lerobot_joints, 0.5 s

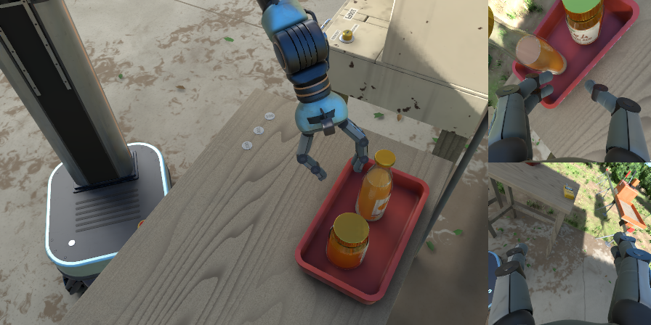R joints -31 42 105 107 -34 -21, 409 -262 165, 62 65 -45, 78 -47 40, 126, tips 0 -75 146, 12 74 147, -12 74 147. L joints -5 47 77 39 -46 76, 483 589 93, 47 20 -86, -9 -96 -27, 48, tips 0 32 145, 12 -33 146, -12 -33 146. Torso joints 810. Camera 924 355 757, -60 9 -80, 23 97 -7
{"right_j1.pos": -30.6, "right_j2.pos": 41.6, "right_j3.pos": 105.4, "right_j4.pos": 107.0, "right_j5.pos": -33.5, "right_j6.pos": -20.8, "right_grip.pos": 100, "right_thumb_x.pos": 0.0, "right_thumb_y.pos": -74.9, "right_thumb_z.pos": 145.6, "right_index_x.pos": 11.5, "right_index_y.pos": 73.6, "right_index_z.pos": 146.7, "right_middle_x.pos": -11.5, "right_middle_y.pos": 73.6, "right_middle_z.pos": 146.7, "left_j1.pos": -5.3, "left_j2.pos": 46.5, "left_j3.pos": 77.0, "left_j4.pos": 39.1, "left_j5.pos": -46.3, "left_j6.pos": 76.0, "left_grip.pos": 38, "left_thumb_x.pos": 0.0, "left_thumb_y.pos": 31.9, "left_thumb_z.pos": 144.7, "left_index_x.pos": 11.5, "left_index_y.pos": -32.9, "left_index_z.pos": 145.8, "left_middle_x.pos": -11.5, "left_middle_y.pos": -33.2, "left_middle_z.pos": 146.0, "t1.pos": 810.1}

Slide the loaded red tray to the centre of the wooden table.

{"right_j1.pos": -30.6, "right_j2.pos": 41.6, "right_j3.pos": 105.4, "right_j4.pos": 107.0, "right_j5.pos": -33.5, "right_j6.pos": -20.8, "right_grip.pos": 100, "right_thumb_x.pos": 0.0, "right_thumb_y.pos": -74.9, "right_thumb_z.pos": 145.6, "right_index_x.pos": 11.5, "right_index_y.pos": 73.6, "right_index_z.pos": 146.8, "right_middle_x.pos": -11.5, "right_middle_y.pos": 73.6, "right_middle_z.pos": 146.8, "left_j1.pos": 0.4, "left_j2.pos": 43.0, "left_j3.pos": 72.8, "left_j4.pos": 42.7, "left_j5.pos": -49.2, "left_j6.pos": 47.6, "left_grip.pos": 25, "left_thumb_x.pos": 0.0, "left_thumb_y.pos": 21.4, "left_thumb_z.pos": 143.6, "left_index_x.pos": 11.5, "left_index_y.pos": -24.4, "left_index_z.pos": 145.1, "left_middle_x.pos": -11.5, "left_middle_y.pos": -23.7, "left_middle_z.pos": 145.3, "t1.pos": 810.1}
